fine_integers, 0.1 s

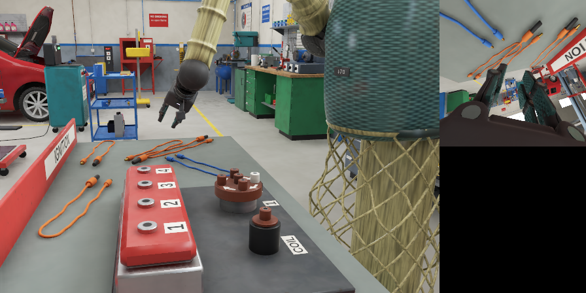R 673 -269 161, -2 -78 -63, 80 -39 46, 34. Base. Camera 1167 868 384, -50 -83 -25, -86 51 0
67280,-26948,16096,20690,10134,-5103,3413,0,0,0

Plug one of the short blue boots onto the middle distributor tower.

67009,-27255,15270,19227,11461,-5660,3413,6,0,-1
